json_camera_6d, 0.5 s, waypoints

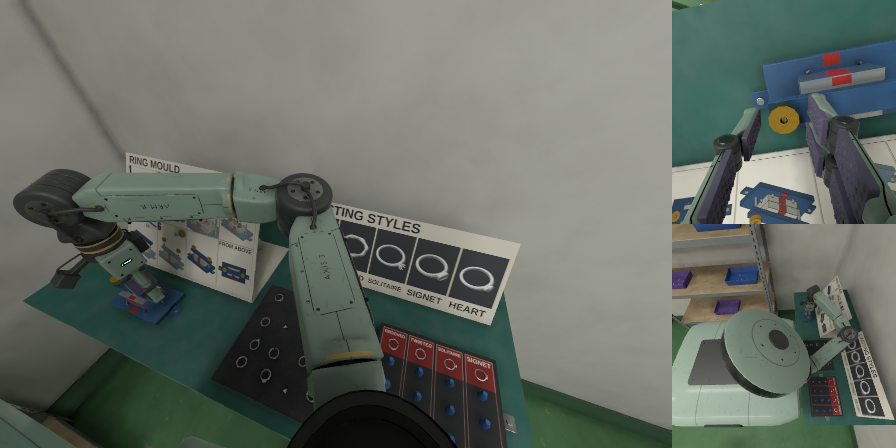R -413 144 516, 0 74 67, -86 -34 38, 40. Base. Head 20 42. Camera 1335, 0 -74 -67
{"arm": {"position": [-0.413, 0.144, 0.516], "rotation": [-0.507, 0.576, -0.642, -0.862, -0.339, 0.377], "gripper": 0.040}, "base": [0.000, 0.000, 0.000], "head": [0.349, 0.731]}

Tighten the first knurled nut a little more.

{"arm": {"position": [-0.413, 0.149, 0.521], "rotation": [-0.507, 0.576, -0.641, -0.862, -0.341, 0.375], "gripper": 0.000}, "base": [0.000, 0.000, 0.000], "head": [0.346, 0.730]}
